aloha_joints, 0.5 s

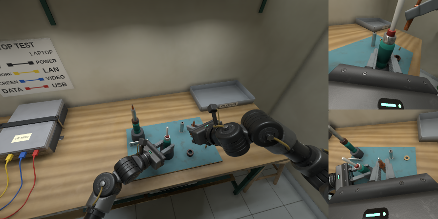R joints 49 31 -54 124 -64 -56 -72, 542 -80 175, 68 43 -60, 54 -84 0, 13. L joints 0 2 -13 107 -34 -24 -170, 519 10 82, 70 -69 -19, -70 -71 0, 29. Torso joints 765. Camera 132 5 665, 72 5 -70, 6 -100 0
[-0.006, 0.027, -0.229, 1.860, -0.596, -0.413, -2.959, 0.26, 0.862, 0.542, -0.941, 2.173, -1.124, -0.979, -1.265, 0.12, 0.765]

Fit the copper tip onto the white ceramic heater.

[-0.004, 0.027, -0.230, 1.862, -0.596, -0.417, -2.957, 0.00, 1.331, 0.379, -1.273, 2.178, -1.236, -0.810, -0.824, 0.00, 0.764]
